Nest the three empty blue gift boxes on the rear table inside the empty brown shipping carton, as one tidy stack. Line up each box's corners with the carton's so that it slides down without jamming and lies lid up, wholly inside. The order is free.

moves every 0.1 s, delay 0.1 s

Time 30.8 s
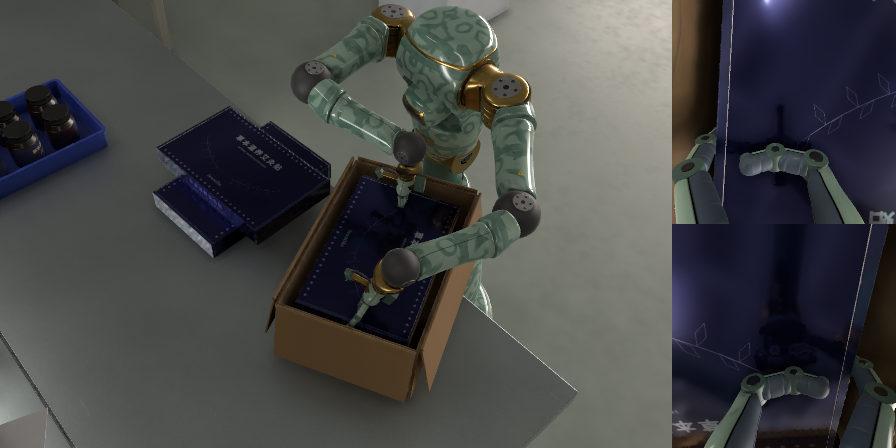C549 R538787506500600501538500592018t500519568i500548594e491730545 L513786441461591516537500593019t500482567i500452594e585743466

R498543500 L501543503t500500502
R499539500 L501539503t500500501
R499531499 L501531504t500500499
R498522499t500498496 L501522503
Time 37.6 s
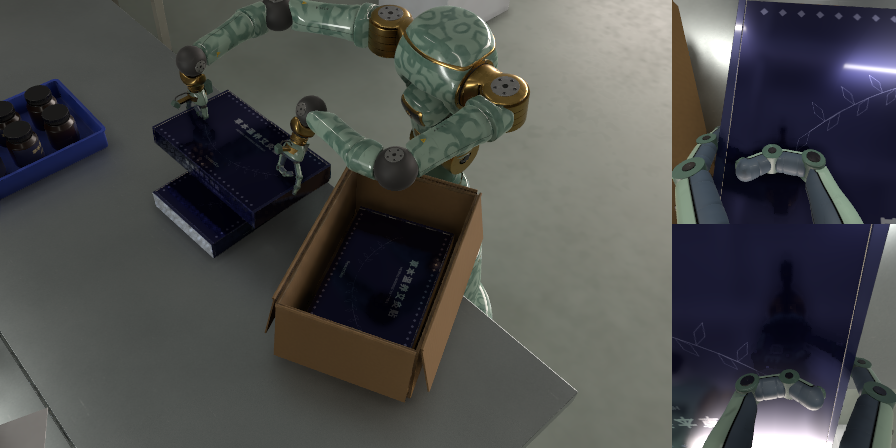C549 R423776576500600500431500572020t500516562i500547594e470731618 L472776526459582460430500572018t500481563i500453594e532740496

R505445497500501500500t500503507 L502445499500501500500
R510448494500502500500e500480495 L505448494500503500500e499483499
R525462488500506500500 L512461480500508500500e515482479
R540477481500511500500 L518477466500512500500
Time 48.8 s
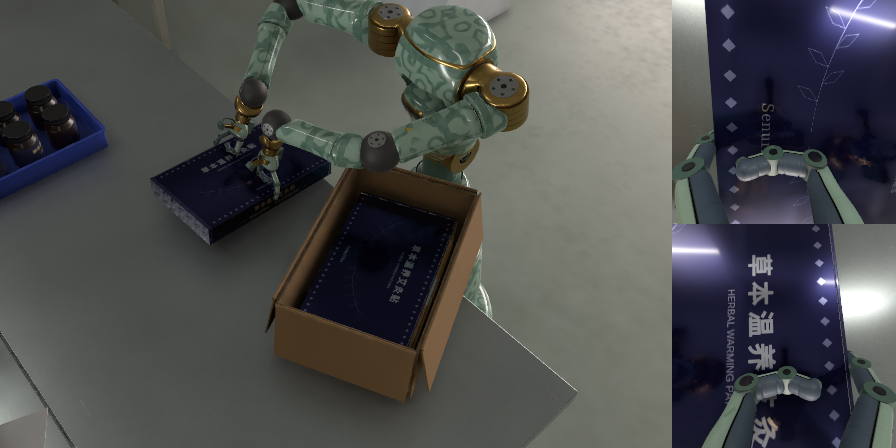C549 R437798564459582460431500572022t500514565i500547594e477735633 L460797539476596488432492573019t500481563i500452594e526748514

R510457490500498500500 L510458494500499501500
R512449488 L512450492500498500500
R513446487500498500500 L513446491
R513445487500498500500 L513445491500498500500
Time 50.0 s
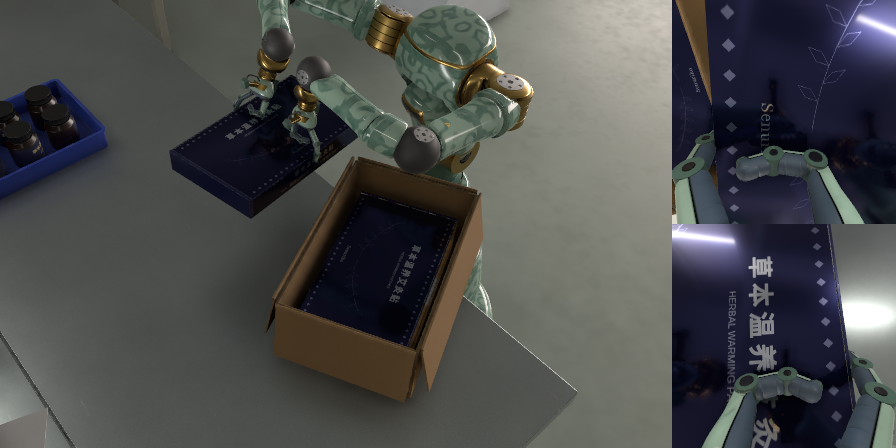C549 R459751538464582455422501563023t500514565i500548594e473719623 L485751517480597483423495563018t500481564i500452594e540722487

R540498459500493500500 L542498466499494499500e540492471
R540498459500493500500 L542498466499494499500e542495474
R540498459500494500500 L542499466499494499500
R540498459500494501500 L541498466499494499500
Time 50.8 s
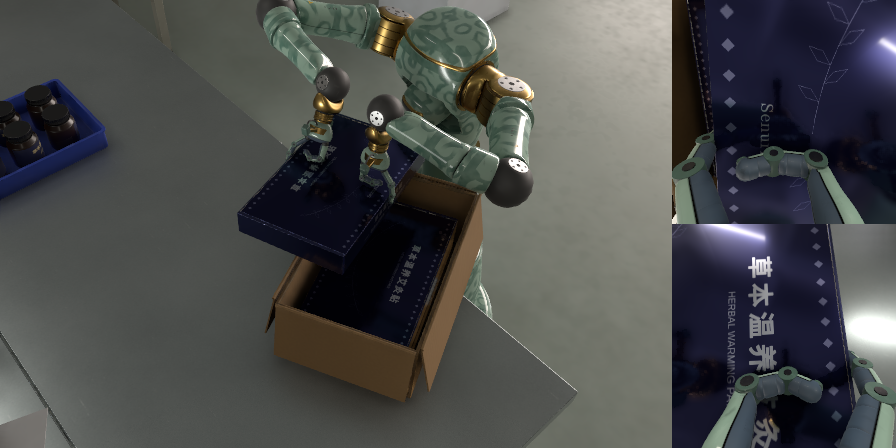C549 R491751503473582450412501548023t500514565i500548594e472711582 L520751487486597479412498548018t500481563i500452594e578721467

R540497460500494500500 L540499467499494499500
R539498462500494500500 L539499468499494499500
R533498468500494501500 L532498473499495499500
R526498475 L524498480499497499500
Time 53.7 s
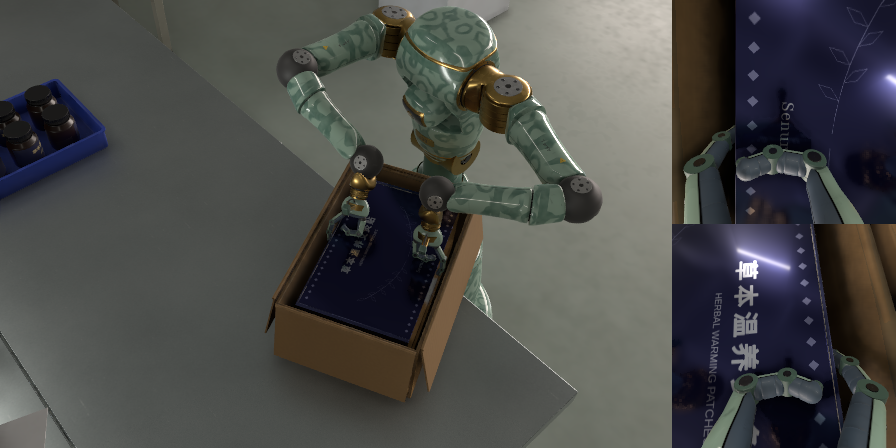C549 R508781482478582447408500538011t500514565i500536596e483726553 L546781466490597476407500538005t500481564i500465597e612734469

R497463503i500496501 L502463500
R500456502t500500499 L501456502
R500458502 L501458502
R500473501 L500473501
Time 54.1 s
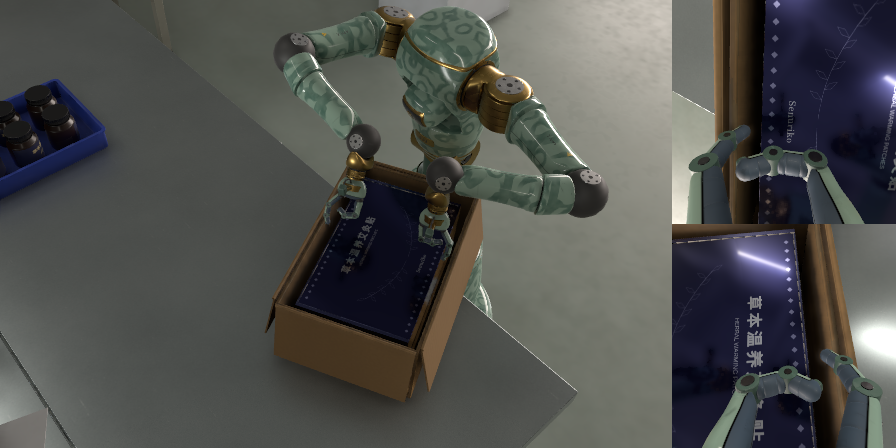C549 R506764482478582447408500538007t500514565i500532597e481716557 L547764466490597476407500538002t500481563i500468597e613730470

R500490501 L500490501
hold
hold
hold
hold
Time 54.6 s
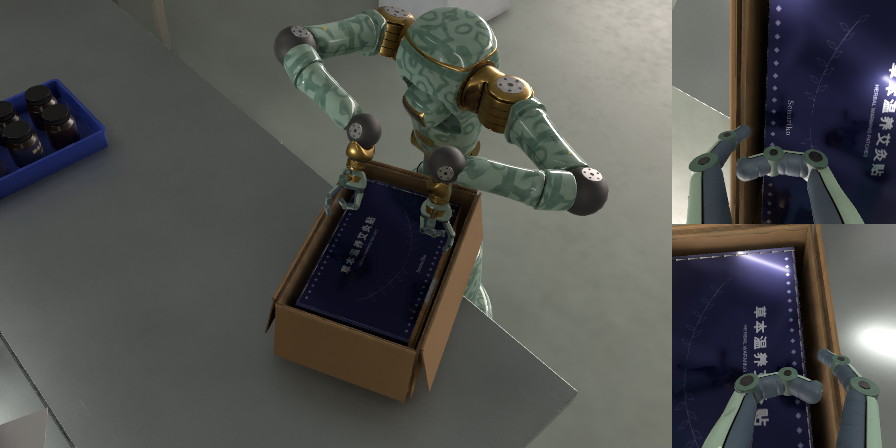C549 R506762482478582447408500538007t500514564i500532597e482715558 L547762466490597476407500538002t500481564i500468597e613730469

R500500503 L499500503
R499500503
hold
R500499502 L500499502
hold
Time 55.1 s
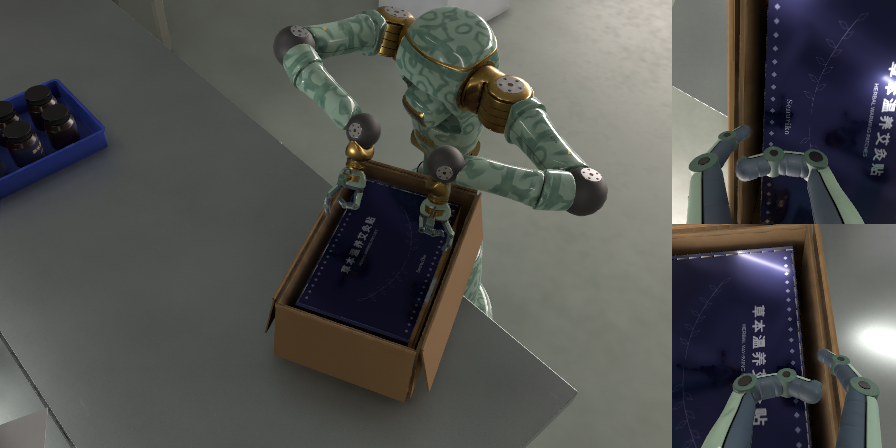C549 R506762483478582447408500538007t500514564i500532597e481715558 L546762466490597476407500538002t500481563i500468597e613730469

hold
R502499507500495501500t500489520i500494500 L502498499499500501500t500510518i500503500
R504499512500490501500t500465531 L505496497498500501500t500537533i500491500
R507499517501486501500t500466526 L508495495497500501500t500555531i500482500
R508499520501483501500t500472512 L510495494496500501500t500556514
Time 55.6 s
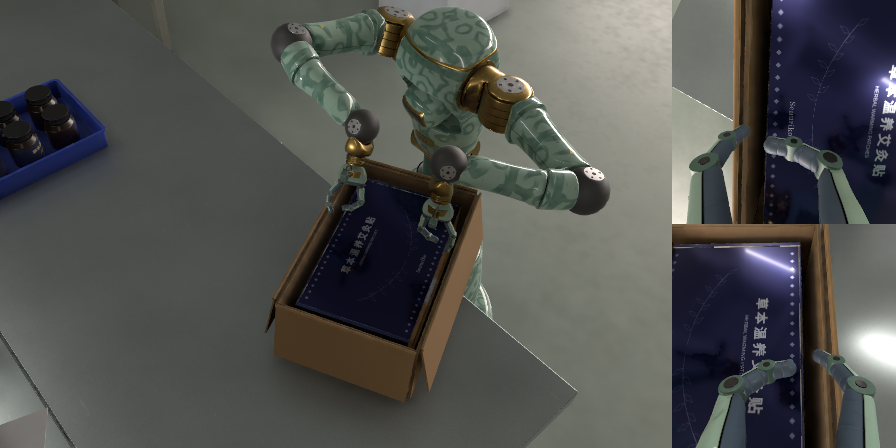C549 R507762486483582445404499529022t500495590i500527597e480715560 L548761465489596475407500538026t500502590i500465598e614730470

R508500521501482502500t500487503e491497517 L511495493496500501500t500537501i500490499
R508500521501482502500t500494501 L510494493496500502500
R508499521501482501500 L510494493496500502500t500506498
R508499521501482501500t500499500 L510495493496500502500
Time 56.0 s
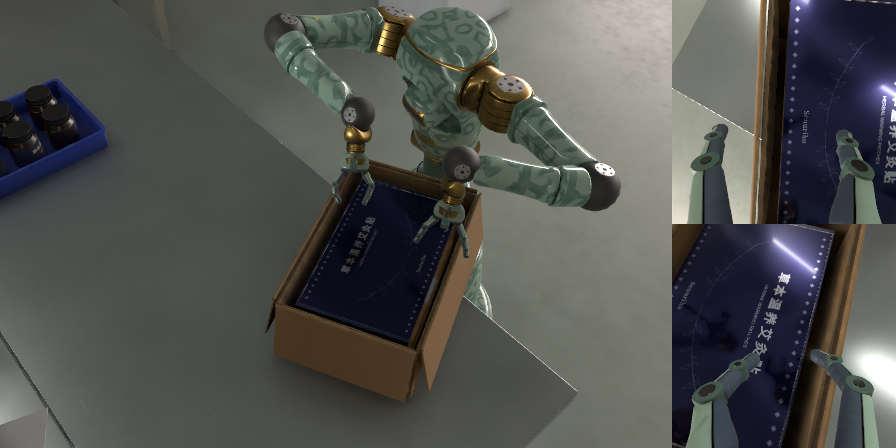C549 R511762494496583444400496502040t500475596i500526597e476714567 L552759461487594469407500538083t500549597i500450597e619730472

R509499521501481502500 L510495493496500501500
R509499521501481502500 L511494493496500501500
R508500521501482502500 L510494493496500502500
R508500520501482501500 L510494493496500502500
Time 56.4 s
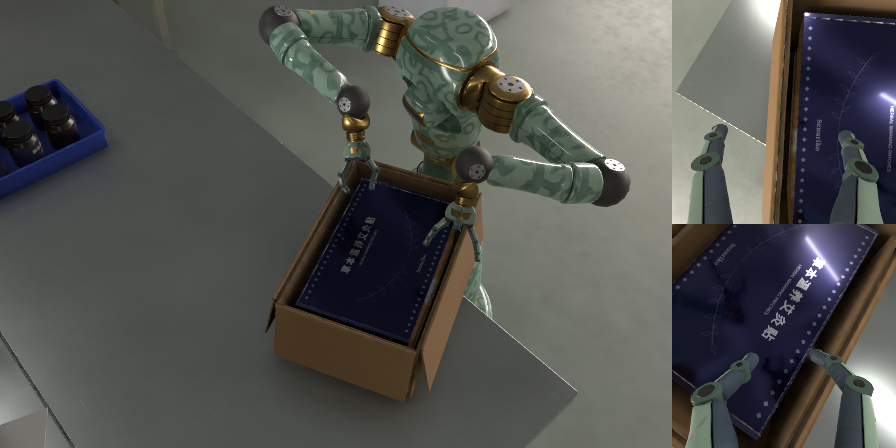C549 R515762503510584446404494473041t500474596i500526597e473714575 L557757457485592463407500538083t500550596i500450597e624730475

R509500520501482501500 L510495493496500501500
R509499521501482502500 L510495493496500501500
R508499521501482502500e497498513 L510495494496500502500
R508500520501482502500 L511494494496500502500
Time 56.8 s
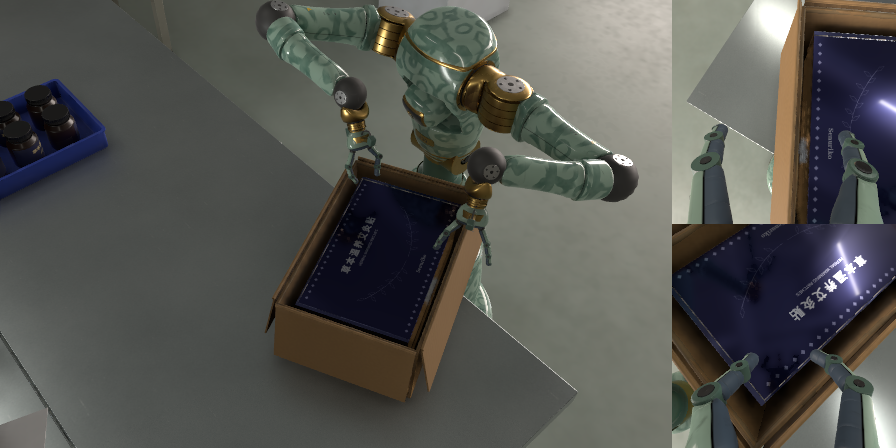C549 R519762512522585452415492448041t500474596i500526597e471715581 L561755453483589458407500538083t500550596i500450597e629730478

R509500520501482501500 L510494493496500501500
R508499520501482501500 L510494493496500501500
R508500521501481502500 L510495493496500502500
R509500521501481502500 L510495493496500502500
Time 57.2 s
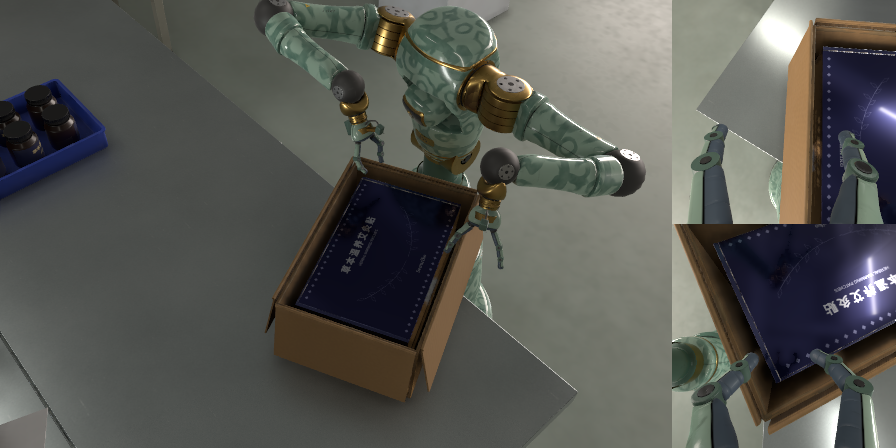C549 R522762520532586460432492427041t500474596i500526597e470715586 L565753450481586453407500538083t500550596i500450597e633730482

R509499520501482502500 L510494493496500502500
R508499519501483502500 L510494493496500501500
R507500517501485501500 L508495494497500501500
R505500514500488501500 L506497496498500501500
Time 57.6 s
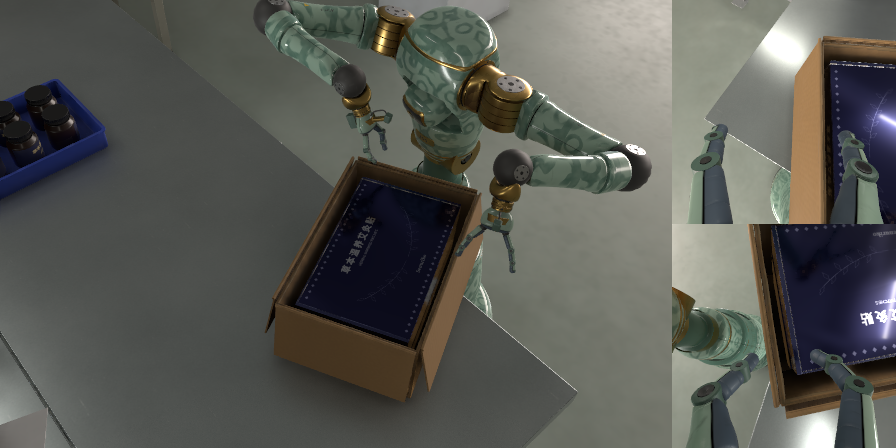C549 R526762529539588471455491411041t500474596i500526597e469717588 L570751446479583448407500538083t500550596i500450597e637731485

R503499508500493500500 L504498499
R502499503500498500500
hold
hold
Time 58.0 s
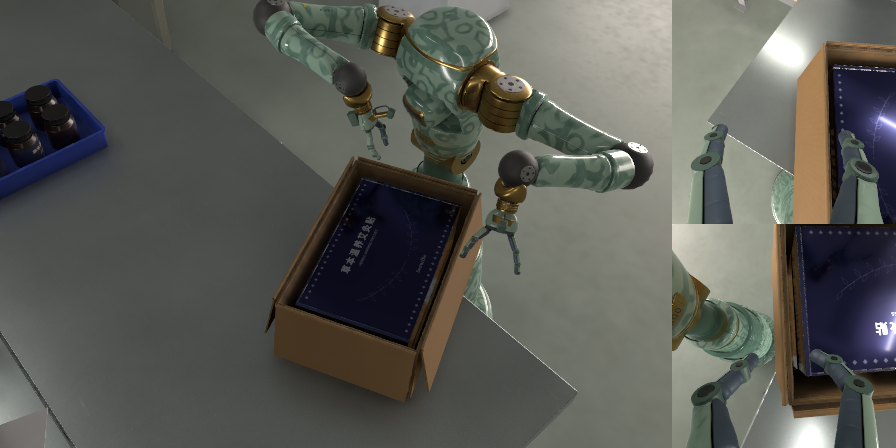C549 R527762531541588475463491408041t500474596i500526597e468718589 L571751445478582447407500538083t500550596i500450597e639731487

R499513500e500504497
R498527499500501500500
R499529500
R500525501500500500500
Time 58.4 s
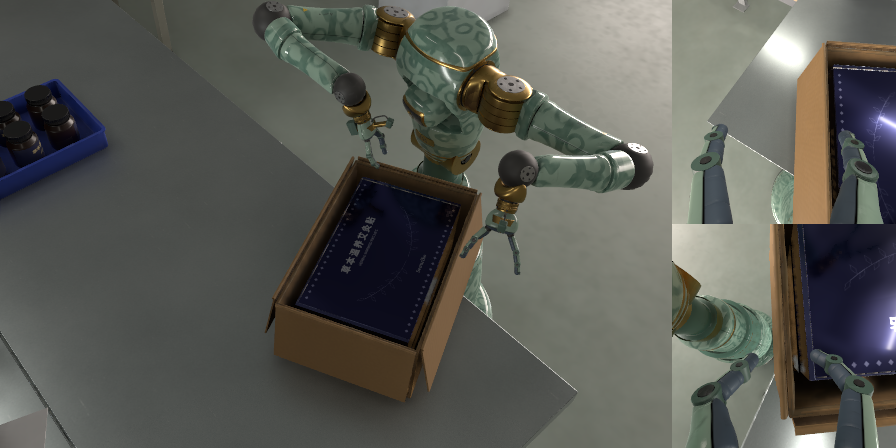C549 R527770531541588475462491408041t500474596i500526597e468720588 L571751445478582447407500538083t500550596i500450597e639731487

R501515501
hold
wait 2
Rt500505500i500495500
hold
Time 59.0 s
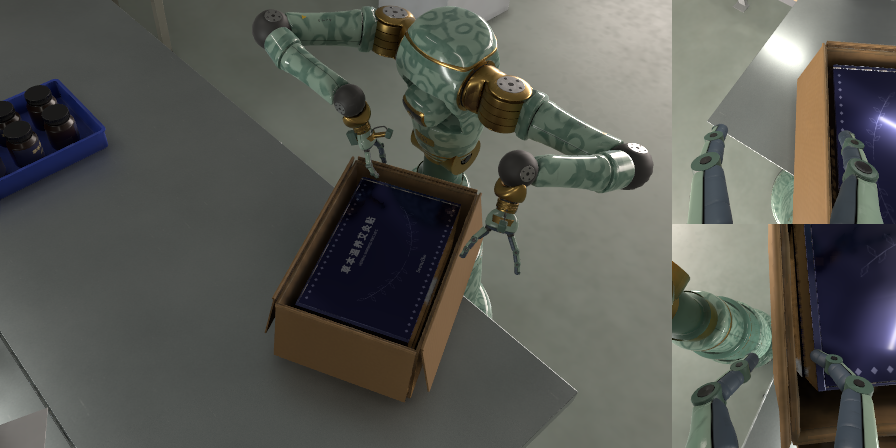C549 R527775531541588475462491408041t500474596i500526597e468724587 L571751445478582447407500538083t500550596i500450597e639731487

Rt500505500i500495500
Rt500505500i500495500
Rt500505500i500494500
Rt500505500i500494500
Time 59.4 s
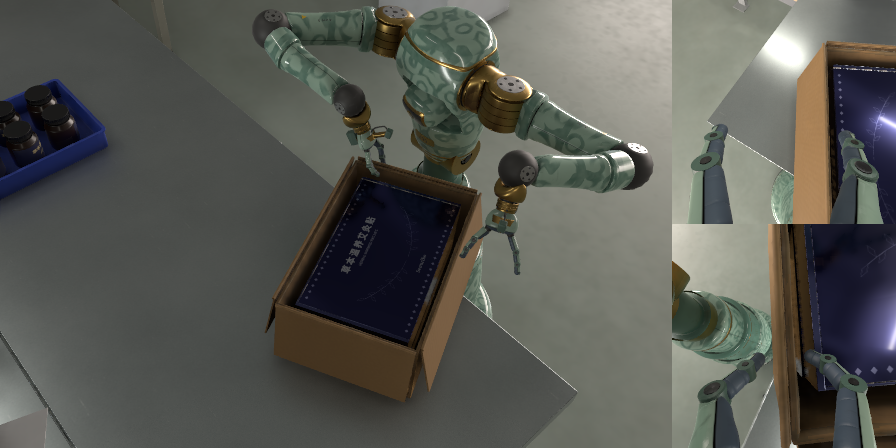C549 R527775531541588475462491408029t500480596i500520597e468724587 L571751445478582447407500538083t500550596i500450597e639731487

Rt500505500i500494500
Rt500505500i500494500
Rt500505500i500494500
Rt500505500i500494500
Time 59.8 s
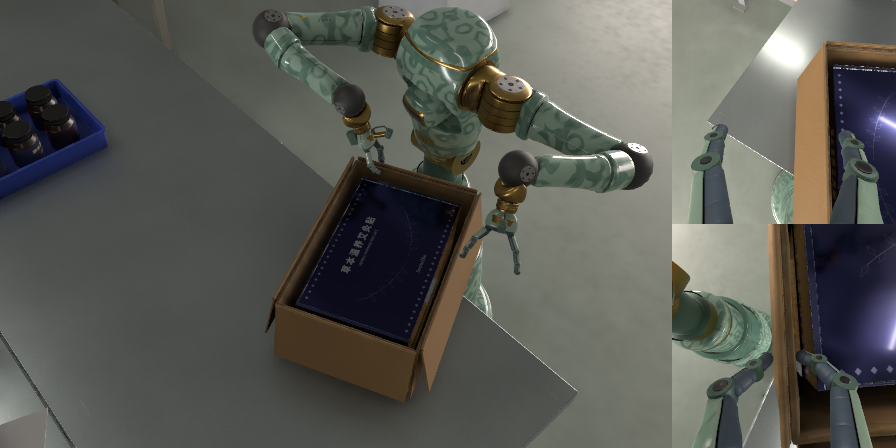C549 R527775531541588475462491408016t500487596i500513597e468724587 L571751445478582447407500538083t500550596i500450597e639731487

Rt500505500i500499499
R500500502t500505500
Rt500501500i500496499
Rt500508496i500483493
Rt500515491i500472485 L500499501
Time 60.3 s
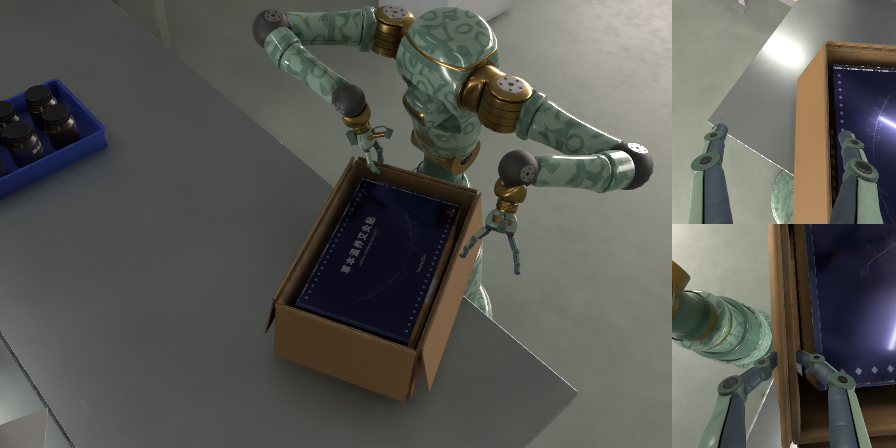C549 R527775531541588475462491408007t500493596i500511597e468724587 L571751445478582447407500538083t500550596i500450597e639731487

Rt500520486i500468477
R500498496t500519487i500469478
R498497485
R496497472500499500500t500520487i500471480
R495497462500498500500t500521486
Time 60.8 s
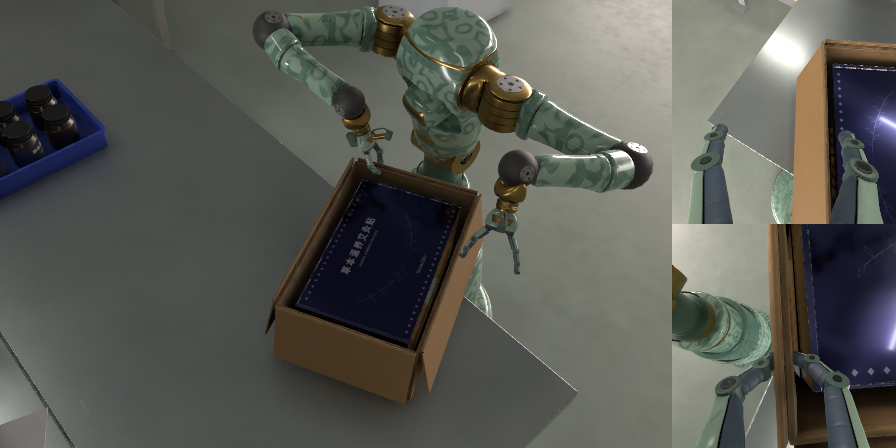C549 R526775528541588475462492408006t500492596i500508597e468724584 L571750445478582447407500538083t500550596i500450597e639731486

R494498457499498500500
R494498456499498500500e511502468
R494498456 Le499502498
R494498457500498500500
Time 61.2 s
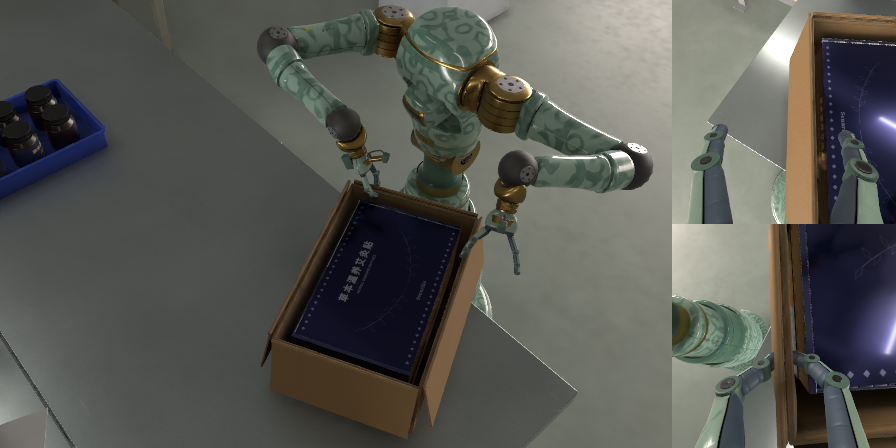C549 R524775507542588477465492407005t500492596i500509597e473726568 L571751445479582447407500538083t500550596i500450597e639731487

R494498457499498500500
R494498457499498500500
R494498457
R494499457500499501500
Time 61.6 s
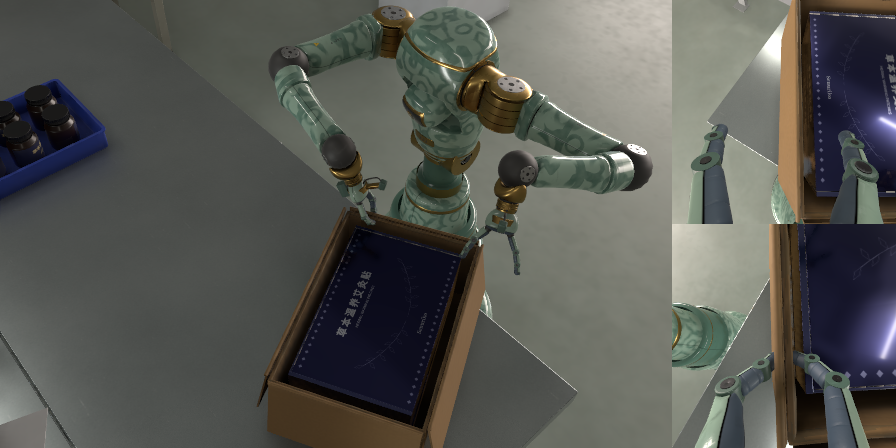C549 R521775487543588478468492406005t500492596i500509597e482730554 L571751445478582447407500538083t500550596i500450597e638732486

R494499461499498501500
R495500469
R497500480
R499500492500500500500
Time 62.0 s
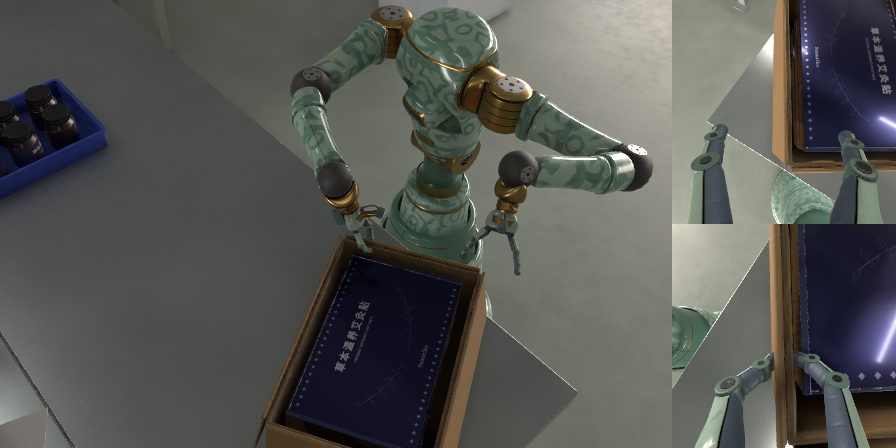C549 R519775473542588479470491405005t500492596i500509597e491733545 L571751445478582447407500538083t500550596i500450597e638732486

hold
hold
hold
R499499502t500511495i500484492
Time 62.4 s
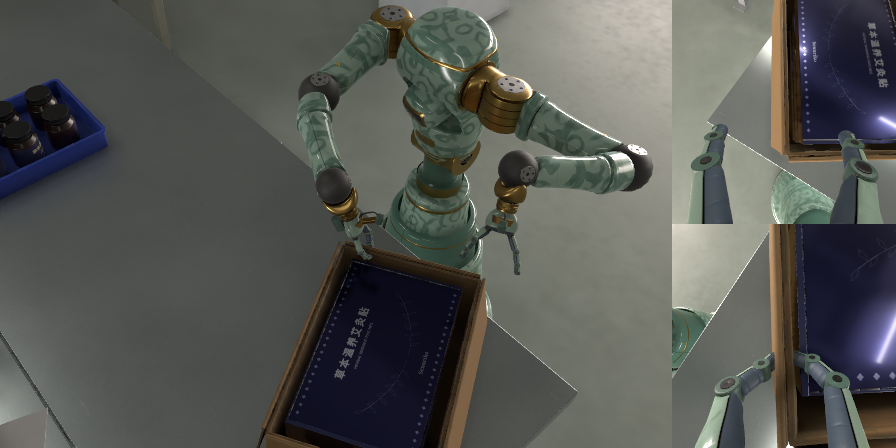C549 R519775470543588479470492405005t500492595i500509597e494733542 L571751445478582447407500538083t500550596i500450597e638732486

R499498502t500499500i500499500
R500497502t500498500i500502500
Rt500496500i500503500
R501497503t500490500i500510499
R500496502t500478500i500521499
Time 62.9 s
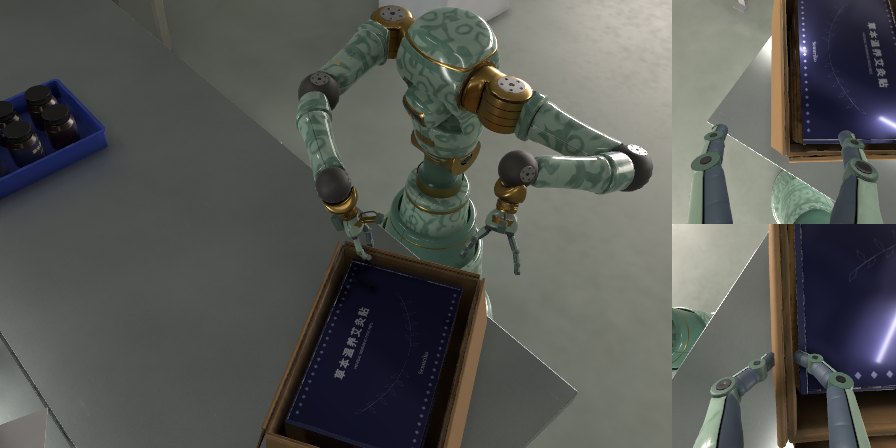C549 R519775470542588479470492405013t500489596i500512597e494733542 L571751445478582447407500538083t500550596i500450597e638732486

R500494502t500470501i500530500
R501490503t500471500i500530500
R500478505
R500467510
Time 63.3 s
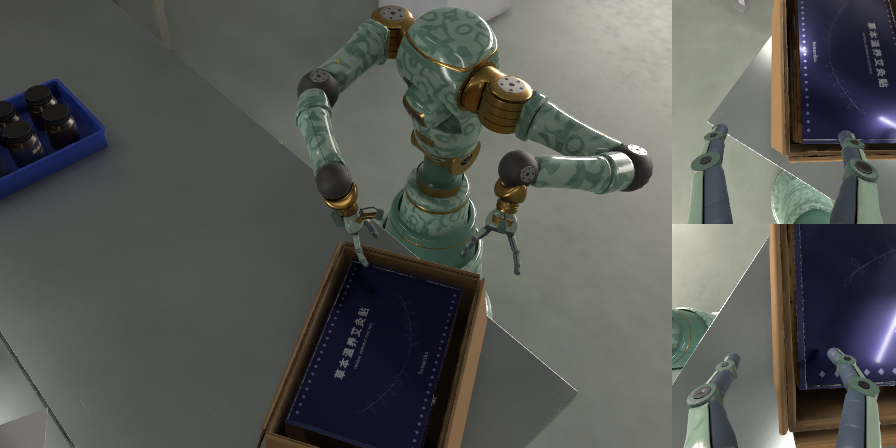C549 R519771470542588479470492405078t500455597i500544598e493732543 L571751445478582447407500538083t500550596i500450597e638732486

R499469521
R499476531e477482524
R499481537
R499484538
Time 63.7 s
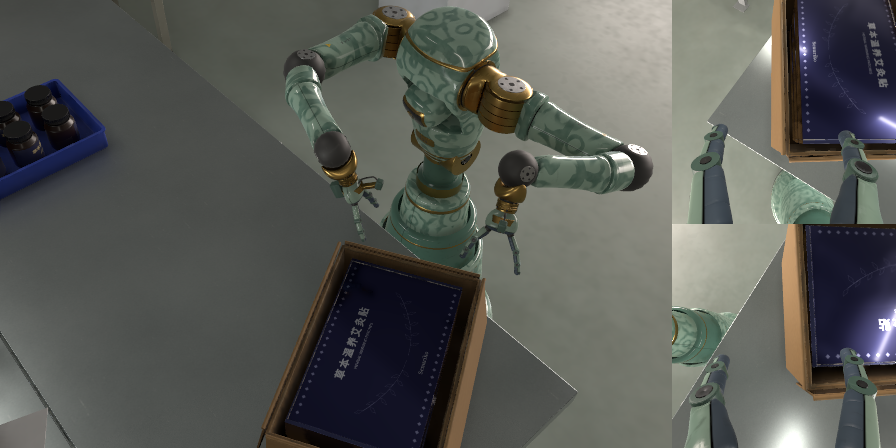C549 R518759480542588479470491405083t500451596i500550597e486724549 L571751445478582447407500538083t500550596i500450597e638731486

R499487533
R499490525
R500495514
hold
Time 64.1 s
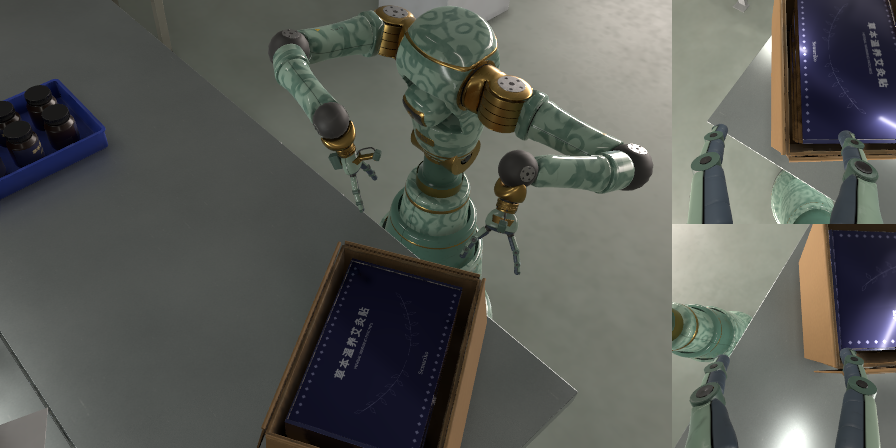C549 R518754492542588479470491405083t500451596i500550597e478719561 L571751445478582447407500538083t500550596i500450597e638731486

R500499502
hold
hold
hold
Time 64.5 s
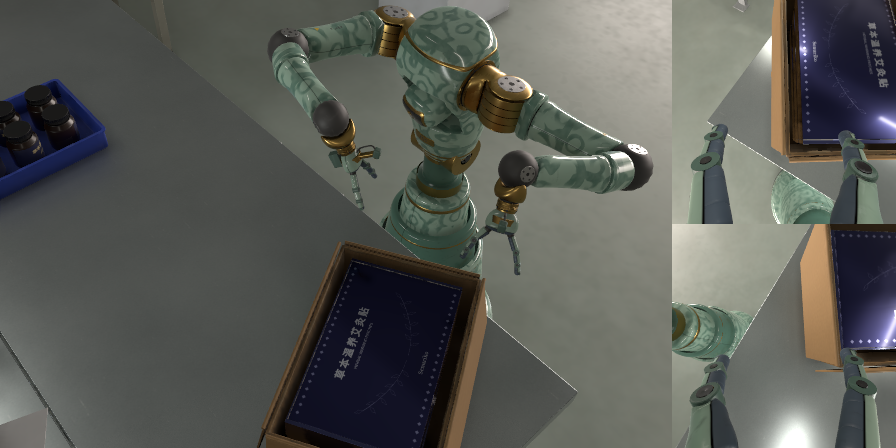C549 R518754493542588479470492405083t500451596i500550597e478719561 L571751445479582447407500538083t500550596i500450597e638731486

hold
hold
hold
hold
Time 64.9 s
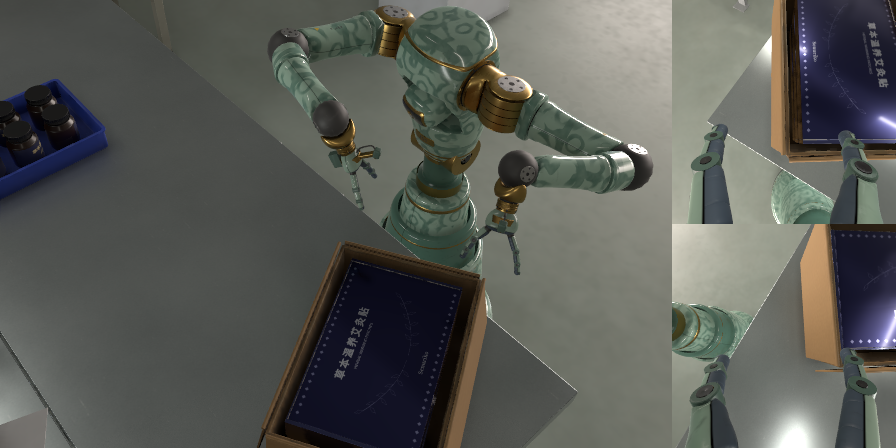C549 R518754493542588479470492405083t500451596i500550597e478719561 L571751445478582447407500538083t500550596i500450597e638731486

done
